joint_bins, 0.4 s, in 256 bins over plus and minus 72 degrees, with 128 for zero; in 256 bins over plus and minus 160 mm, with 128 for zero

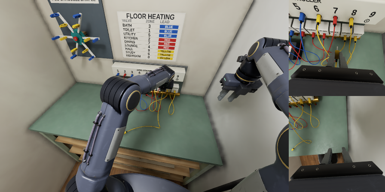R joints -59 22 -75 76 4 84 -14, 466 -281 364, 15 0 -99, 0 -100 0, 32. L joints -38 52 -20 64 -21 48 34, 660 -7 219, 51 0 -86, 0 -100 0, 12. Torso joints 510. Base. Camera 55 14 709, 72 13 -69, 18 -98 0

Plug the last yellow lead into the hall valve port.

128 128 128 128 128 128 128 75 140 150 131 109 131 123 124 1 128 128 128 128
